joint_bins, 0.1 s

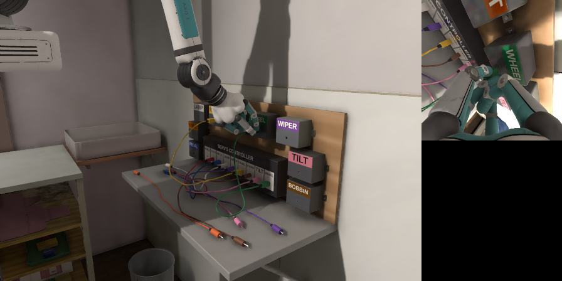R joints 20 52 115 -26 -37 84, 653 -139 231, 75 2 -67, 18 -97 17, 13, tips 0 -12 148, -20 6 98, 6 15 151, -9 13 146, 10 3 129. Torso joints 970. Base. Camera 85 -833 415, 51 83 -24, 85 -53 -2

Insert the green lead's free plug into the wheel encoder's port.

126 127 126 132 136 129 0 128 128 128 128 128 128 128 128 128 128 128 128 128 128 128 128 128 128 128
